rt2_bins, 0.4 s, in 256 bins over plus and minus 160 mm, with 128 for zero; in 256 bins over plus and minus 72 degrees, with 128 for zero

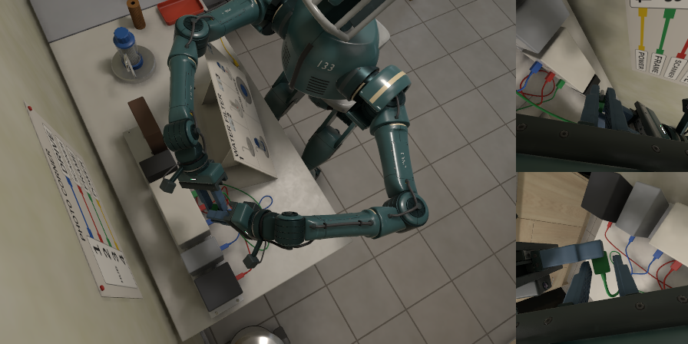R 573 146 265, 11 65 -75, 45 -70 -55, 32. L 593 163 269, 43 -72 -55, 21 -52 83, 10. Base. Camera 692 339 1134, -28 -21 -94, -74 67 7

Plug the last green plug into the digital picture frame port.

0 128 128 128 128 128 128 251 128 128 128 128 128 128 255 128 128 128
